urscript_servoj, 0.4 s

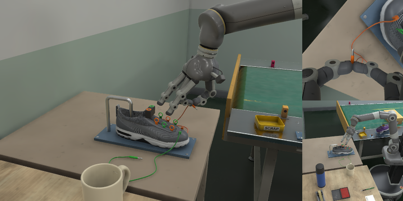R joints 15 12 12 95 -21 73 -80, 617 -40 93, 20 2 -98, 55 82 13, 0, tips 0 -12 157, 30 98 175, 0 9 160, -30 102 174. Torso joints 540. Camera 279 761 452, 49 -79 -37, -85 -53 1
servoj([0.2696, 0.2045, 0.2091, 1.6548, -0.3692, 1.2816, -1.3905])
rq_move(255)
set_thumb([0.000, -0.012, 0.157])
set_index([0.030, 0.098, 0.175])
set_middle([0.000, 0.009, 0.160])
set_ring([-0.030, 0.102, 0.174])
set_torso([0.540])

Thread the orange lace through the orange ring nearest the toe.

servoj([0.1958, -0.0615, 0.2470, 1.9460, -0.3690, 1.0053, -0.9096])
rq_move(254)
set_thumb([0.000, 0.004, 0.146])
set_index([0.030, 0.095, 0.177])
set_middle([0.000, -0.017, 0.140])
set_ring([-0.030, 0.099, 0.175])
